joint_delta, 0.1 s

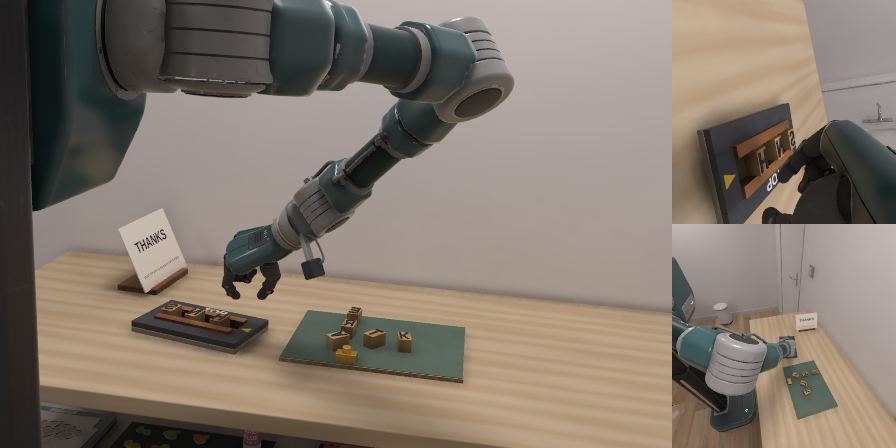R joints 86 40 -129 92 -16 12 42, 544 -64 928, 52 16 -84, -29 96 0, 14, tips 15 27 124, 15 68 126, 6 44 74, -10 40 66, -21 39 59. Torso joints 845. Base. Camera -622 -398 1363, 95 16 -25, 18 -98 5

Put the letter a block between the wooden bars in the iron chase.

R490542519448469649434501t501500500i500499500m500500500l500500500 B500500500
